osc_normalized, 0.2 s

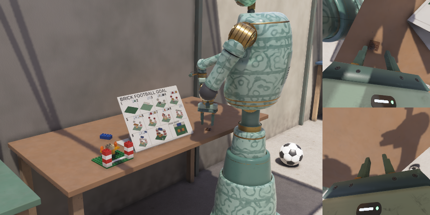R 414 -516 107, -1 1 -100, 30 -95 -1, 34. L 254 -51 43, 0 1 -100, 100 -2 0, 51. Base. Camera -190 1814 692, 35 -89 -28, -93 -37 -1

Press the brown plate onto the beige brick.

[0.000, 0.000, 0.000, 0.000, 0.000, 0.000, 0.37, -0.031, 0.009, -0.068, 0.018, -0.010, -0.009, 0.08, 0.000, 0.000, 0.000]
